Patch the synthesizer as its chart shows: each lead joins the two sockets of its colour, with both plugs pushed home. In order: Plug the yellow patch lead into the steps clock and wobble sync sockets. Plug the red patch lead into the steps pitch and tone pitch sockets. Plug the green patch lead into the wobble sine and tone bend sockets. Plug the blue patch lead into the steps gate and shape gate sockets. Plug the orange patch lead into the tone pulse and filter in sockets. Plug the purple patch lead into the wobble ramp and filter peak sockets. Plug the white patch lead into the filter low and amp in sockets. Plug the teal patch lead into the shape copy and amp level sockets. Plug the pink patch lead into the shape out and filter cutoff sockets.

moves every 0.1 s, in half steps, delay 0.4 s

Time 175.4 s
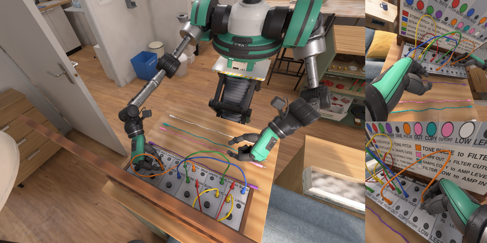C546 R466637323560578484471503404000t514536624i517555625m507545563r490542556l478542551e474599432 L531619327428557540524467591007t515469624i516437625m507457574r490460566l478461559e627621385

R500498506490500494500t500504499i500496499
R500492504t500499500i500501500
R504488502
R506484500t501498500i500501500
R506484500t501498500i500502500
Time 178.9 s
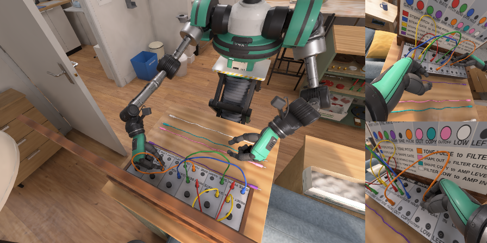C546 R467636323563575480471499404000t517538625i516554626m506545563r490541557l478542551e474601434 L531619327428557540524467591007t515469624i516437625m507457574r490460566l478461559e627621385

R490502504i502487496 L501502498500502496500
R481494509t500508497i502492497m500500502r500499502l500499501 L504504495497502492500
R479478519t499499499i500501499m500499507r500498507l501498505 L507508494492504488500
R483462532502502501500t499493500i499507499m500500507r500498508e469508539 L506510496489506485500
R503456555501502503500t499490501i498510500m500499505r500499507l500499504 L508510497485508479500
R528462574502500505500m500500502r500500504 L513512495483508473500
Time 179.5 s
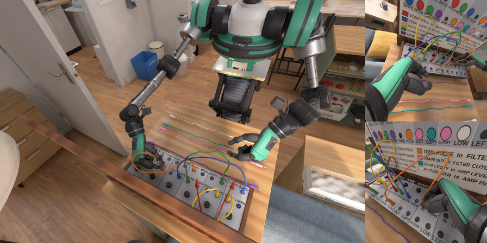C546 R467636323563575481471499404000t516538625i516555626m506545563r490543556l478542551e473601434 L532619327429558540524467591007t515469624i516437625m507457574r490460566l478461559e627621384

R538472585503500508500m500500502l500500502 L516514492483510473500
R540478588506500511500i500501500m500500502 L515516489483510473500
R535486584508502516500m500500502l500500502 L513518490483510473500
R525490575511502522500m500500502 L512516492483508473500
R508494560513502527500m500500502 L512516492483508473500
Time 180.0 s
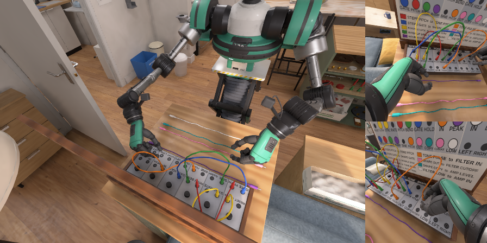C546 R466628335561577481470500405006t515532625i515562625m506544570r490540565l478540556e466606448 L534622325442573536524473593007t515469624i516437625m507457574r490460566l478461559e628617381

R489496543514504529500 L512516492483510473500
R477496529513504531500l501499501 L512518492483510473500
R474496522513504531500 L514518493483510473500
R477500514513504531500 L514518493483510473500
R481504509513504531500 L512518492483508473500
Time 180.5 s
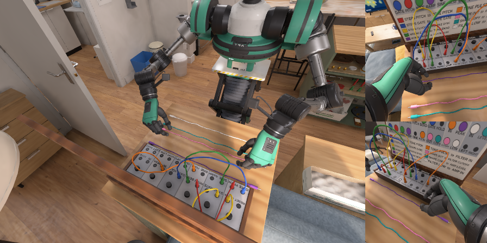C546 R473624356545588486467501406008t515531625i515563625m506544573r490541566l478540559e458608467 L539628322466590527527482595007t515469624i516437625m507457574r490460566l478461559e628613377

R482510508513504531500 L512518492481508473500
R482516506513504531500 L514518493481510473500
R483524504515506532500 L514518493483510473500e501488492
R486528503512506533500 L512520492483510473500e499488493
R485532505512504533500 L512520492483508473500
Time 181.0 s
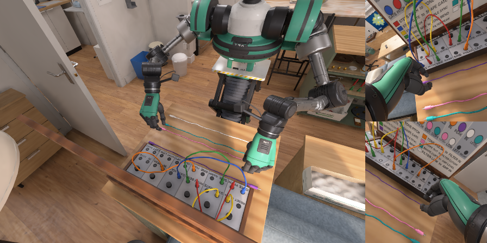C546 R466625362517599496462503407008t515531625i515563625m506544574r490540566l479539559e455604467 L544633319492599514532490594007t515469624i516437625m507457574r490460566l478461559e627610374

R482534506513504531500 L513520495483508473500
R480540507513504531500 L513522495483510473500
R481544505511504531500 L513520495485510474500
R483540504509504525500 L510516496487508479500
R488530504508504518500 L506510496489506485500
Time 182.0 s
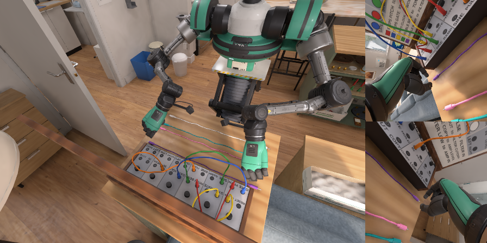C546 R454642365463591520453500412008t515531625i515563625m506544574r490540566l479539559e459605459 L552643314537591481545500589007t515469624i516437625m507457574r490460566l478461559e626607372

R502500496505494513500i499506500 L497504501493502486500
R501502492509492521500 L494504498489504480500
R501506492511492526500i500503500e505494476 L494506498487504475500
R501510492512492529500t500499500 L494508500485504472500
R501512492512490529500 L494512500485504472500
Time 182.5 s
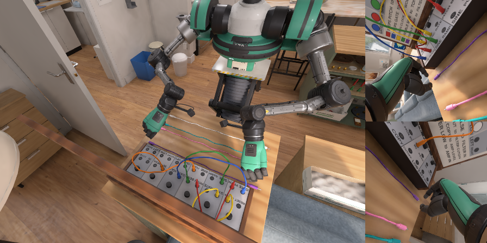C546 R454642365460589521454500411011t515528625i515565625m506544574r490540566l479539559e459605458 L552643314540589479546500589011t515472624i515434625m507457574r490460566l478461559e625607372

R501520492513490527500 L494520500485504474500
R500528494511492526500 L494528498487504475500
R502538496508494518500 L496538498491504481500
R501544498504496510500 L500544500493502491500
R501542498 L501548503e493508506
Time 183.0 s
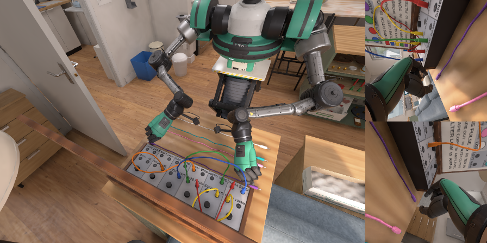C546 R453645363436572526462500407017t515525625i515569625m506544574r490540566l479539559e462605452 L551646313560572466549500587017t515476624i515430625m507457574r490460566l478461559e617608371

R499530493 L501550498i501499501
R498514495 L497516492
R500504500 L500504500503500499500
Li500498500
hold
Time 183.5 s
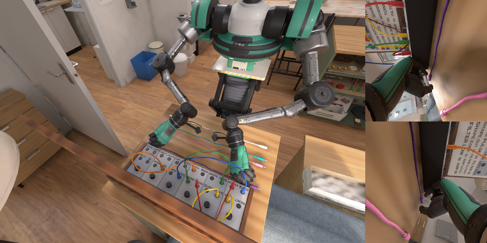C546 R453654363428564527465500406017t515525625i515569625m506544574r490540566l479539559e465607450 L551654313565564460551501586017t515476624i515431625m507457574r490460566l478461559e614610373

hold
Ri500502501
R498500499500502500500t500506500i500496500 Lt500496500i500505500
R500500500500504500500i500495500 L498500499500498500500
R503500499500506500500t500503499i500497499 Lt500496500i500505500
R503500499500506500500t501506498i501493498m500500499r500500499l500500499 L499500502500498500500t500496500
R502498501500508500500t500501500i500499500m500499500r500499500l500500501 L501500503500496500500t500499500i500503499
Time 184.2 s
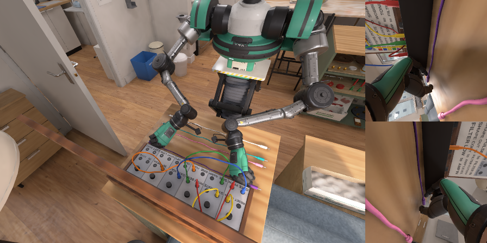C546 R453655362428564527465500406017t515525625i515569626m506544574r490540566l479539559e465608450 L551656313566564461551500586017t515476624i515432625m507457574r490460566l478461559e613610373

R502498501500508500500t500505499i500495499m500500499r500500499l500500499 L499500502500496500500t501495499i501507498m500500499r500499498l501500499
R504500502500508500500t501507498i501493498m500500497r500500497l500500498 L499500502500496500500m500500497r500500497l501500497
R503500503500508500500t501510497i501491497m500500497l501500497 L503500503
R502500505500506500500t500497501i500503501m500500502r500500501l500500501 L503500503500498500500t500498500m500500497r500500497
R502500505500506500500t500498501i500502501m500500502r500500502l500500501 L503500503500498500500t500498500i500502500m500500497r500500497l500500498
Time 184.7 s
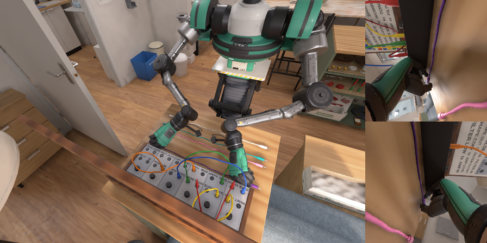C546 R454655362430564531460500408006t515532623i516562624m506544574r490540565l479539559e467608448 L551656313567564462549500587009t515471624i515437625m507457574r490460566l478461559e612610373

R500500504497504503500t500499501i500501501m500500499r500501499l500501499 L503500503495498502500t500500501i500500501m500500497l500500498
R497500501489500506500t499496501i499503501m500500501r500500501l500500501 L504500500489498506500m500500497r500499498l500499498
R495502502489500506500 L506502496489500506500t500499500i500501500
R494506504494500504500r500500502 L509508495i500499500l500499500
R494508504t501496501r500500501 L508510497497500501500m500500501
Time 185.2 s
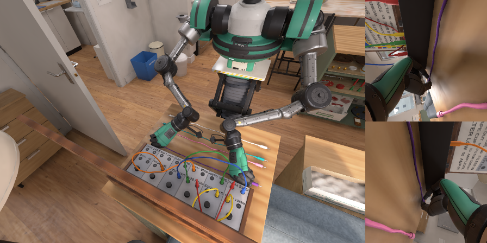C546 R454655363432565535454500411002t516535623i516560624m507543573r490540565l479539559e468609447 L551656314568564464547500588002t515466623i516443624m507457570r490460562l479461556e611610373

Lt502500500i500501500r500500501l500500501
Rt503496501 Lt503501500m499500502
Lt503502501i500501501m499500502r500500502l500501502
Rt504496501 Lm500500502r500500502
R497504501t503503501i501496500 Lt503498500i500504499m500500502
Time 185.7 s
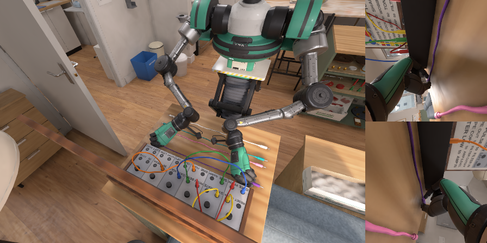C546 R453655364430564531454492412005t513533624i515562625m507543574r490540566l478539559e468610448 L552656313565564460546508588001t513465623i516442624m507457567r490459560l479460554e613611374

Rt502503501 Lt503494498i501508497m500500499r500500499l501500499
Rt502504500i500496500 Lt504491498i502510496m500500497r499500497l501499498
Rt502506500i500496500
Ri500495500 Lt504491498i502510497m500500497r500500497l500499498
Rt503503500i501495500 Lt504491497m500500497r500499497l500500498
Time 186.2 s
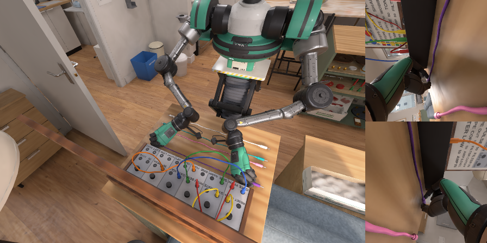C546 R453655364430564531454492412005t513532624i515562625m507543574r490540566l478539560e468610448 L552656313565564459546509588001t513466623i516443625m506457570r490459562l478460556e614611374

Rt503504499i501496499 Lm500500497l500500498
Rt503508497i501492497m500500498r500500498l501500498 Lt503490497i501511496m500500497r500499498l500499498
Rt503513495i502488495m500500497r500500497 Lt503494499i501508498m500499498r500499499
Rl501501497 Lt503496499i501506498m500499500r500499500
Rt503513496i502487495m500500497r500500497l501500497 Lm500500502r500500502l501501501
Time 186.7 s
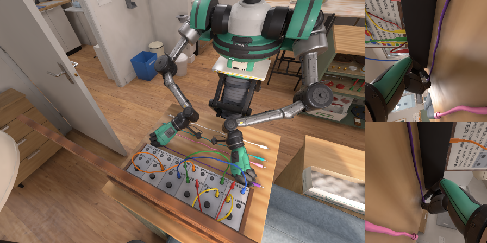C546 R453655364429564531454492412000t513536625i516558626m507543574r490540566l478539560e468610448 L552656313565564459546509588000t514464623i517445625m506456566r490459558l478459553e614611374

Rm500500497r500500497
Rm500500497r500500497l500500498
Lm500500502r500500501l500500502
Rm500500497r500500497l500500498
R500502500 L503504499
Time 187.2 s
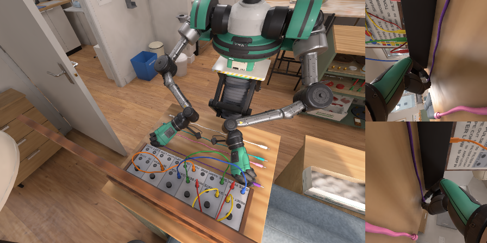C546 R453655364429564531454492412000t513537624i516557625m507544571r490540563l479540556e468610449 L552656313565564459546509588000t513465623i516445625m507456564r490458557l478459552e614611374

R500498500m500500497r500501497l500501498 L503500499
R500492500 L503494499
R500486500t502510497i502489496m500500497l500501499 L503488499
R500482500497500497500t501507498i501493498m500501498r499501499l500501499 L500482500501500503500
R503480499495500491500t501506498i501494498m500501499r499502500l500501500 L497480503503500508500m500500499l500500499
R504478500492500488500m500500501r499501501e487488505 L497480503505500513500t500496500i500504499
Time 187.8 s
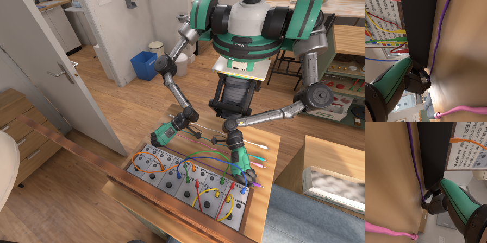C546 R453655364430564531454492412000t513537624i516557625m507544566r491540558l479540553e468610449 L552656313565564460546508588000t514465623i516445625m507456567r490458559l478459554e614611374

R503476499490502483500m500500502l500500501 L497478503509498519500
R503474499486502477500 L497472503512498524500t500496499
R503474499484502472500 L499470502514498529500t500495498i501505498
R502470501483502469500 L499468502514498534500
R500466504481502468500 L499466502514498534500e536492497
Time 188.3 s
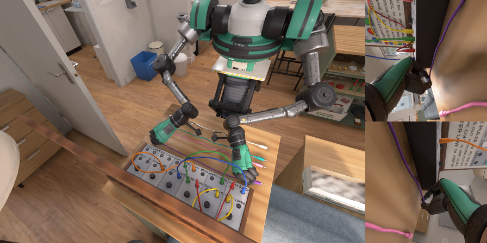C546 R454651364433569529454492412000t513537624i516557625m507545564r490542557l478541552e466608450 L552652313562569461546509588000t516465624i516445625m507456566r490458559l478459554e616610373

R500466504481502468500 L498466504514498534500e536490497
R498468504481502466500 L497466503514500534500
R498468504481502466500 L496466505516500535500
R500470504481502468500 L496468505516498535500
R503470503481502468500 L495470507514498534500t499494499
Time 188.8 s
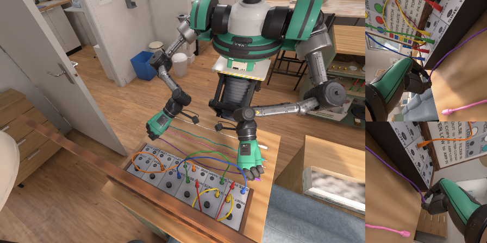C546 R455643363456589515449490414000t513537624i516557625m507545566r490542558l478541553e459606458 L550644314538589473541510591000t516465624i516446625m507456566r490458559l478459553e626608372

R503472503481500468500 L492470508514498534500
R504474502481502468500e487490531 L492472508516498535500
R504474502483502467500 L490474509517498533500
R506474500486502466500 L488474508517498531500
R509476499489502465500r500500501l501499501 L485476509522498531500
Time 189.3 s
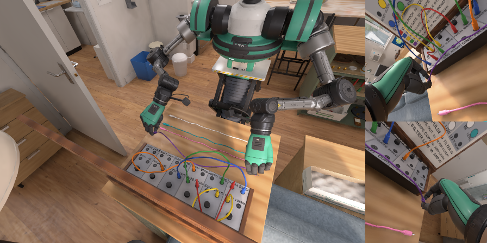C546 R456636364482598500445490417000t513537624i516557625m507545566r490542558l478541553e456605466 L548636316510598485538510592000t515465624i516446625m507456566r490458559l478459553e632608374

R510478498491504464500 L484478508525496528500
R510482496494504463500 L483480510526496526500t501497499
R514482493496504464500m500499501 L480482511526496526500t501496499i500503500r500500499
R518482492497506464500 L475484513527494524500t501498501i500499502m500500508r500502507l501502506
R521484491497508464500 L472484516527494524500i500500502
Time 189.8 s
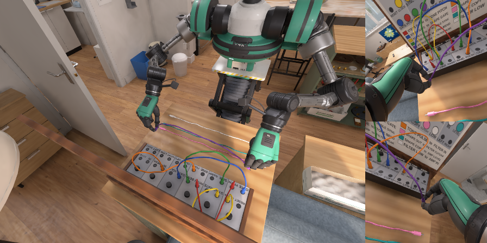C546 R459629363513598485442495419000t513537624i516557625m507545566r490542558l478541553e454603473 L544629319480598502533505594000t514462624i517448624m507456566r490458559l478459553e636609376

R526486489496508464500 L469484517527494524500t500497501i500501501
R529488486496508464500 L465486518527492524500t500498499
R527490487497508471500 L469490517522492520500t501493497i501508497m500500499r500499499l500499499
L485496509t502489496i502511496m500500497r500500497l501500497
R503498499499500497500 Lt501494499i501505499l501500497
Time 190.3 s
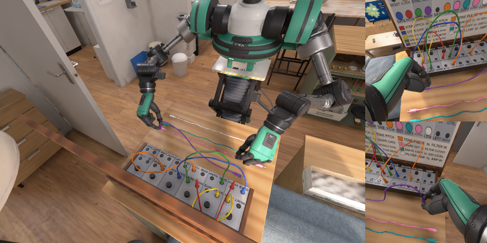C546 R465623361544587479439512422000t513537624i516557625m507544566r490542559l479540554e455605472 L537624324457587524529488595000t515461624i517447626m507457572r490460564l479461558e633611377

L500498500500500500500t501494499i500501500m500500497r500500497l500500498
Lt501495499i500499500m500500499r500499499l500499500
Li500499500m500500501r500499501l500499501
Lt501494498i501502499
Lt500497499i500499500l500500501
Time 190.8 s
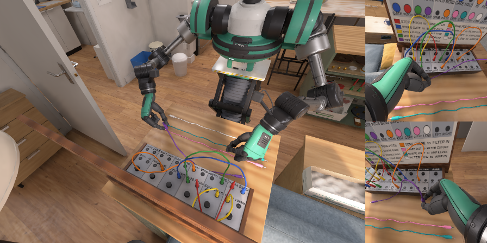C546 R470621358560576474439522424000t513537624i516557625m507544566r490542559l479540554e457608471 L530621327445576534527478594000t514461625i517452625m507456572r490460564l479461557e629614378

Lm500500502r500501501l500501501
Lr500501501l500501502
hold
Lr500500501
hold
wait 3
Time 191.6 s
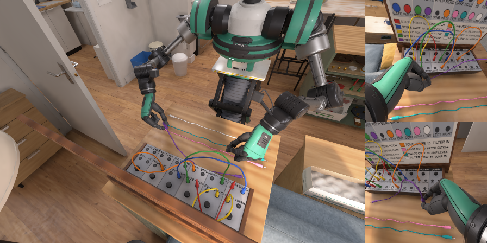C546 R470621358560576474439522424000t513537624i516557625m507544566r490542559l479540554e457608471 L530621327445576534527478594000t514461625i517450625m507456573r491460566l479461559e629614378

Li500498500
hold
Rt500506499
hold
hold
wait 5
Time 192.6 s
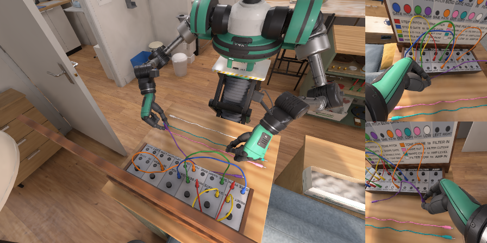C546 R470621358560576474439522424000t512536625i516557625m507544566r490542559l479540554e457608471 L530621327445576534527478594000t514461625i518450625m507456573r491460566l479461559e629614378

hold
Lt501497499
hold
Lt500497499
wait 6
Rt502507498
hold
hold
L503502499497500497500
L503504499495500491500t500500499i499495501
L503508499493502486500t500506500i498487502m500500501
L503512497491502481500t501510500i498483502
L504516495489502474500i499487500
